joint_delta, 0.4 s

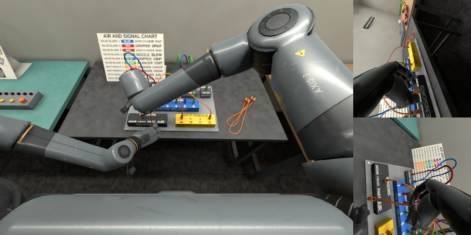R joints 99 19 -105 99 58 -69 70, 528 102 222, 11 -47 -88, 83 52 -18, 0, tips 18 36 108, 24 52 110, 6 45 63, -14 43 56. L joints 63 68 -125 126 -43 -53 72, 413 130 116, 64 22 -74, -38 92 -5, 25, tips 17 -26 124, 25 -67 124, 6 -68 125, -14 -68 121. Torso joints 772. Base. Head 0 57. Camera 120 0 713, 54 0 -84, 0 -100 0

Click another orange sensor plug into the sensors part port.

R495489488454505529477501t500507497i499493496m500500501r500500500 L504497505490506509503501t499501500i500500501m500500500r500500500 T502 B500500500
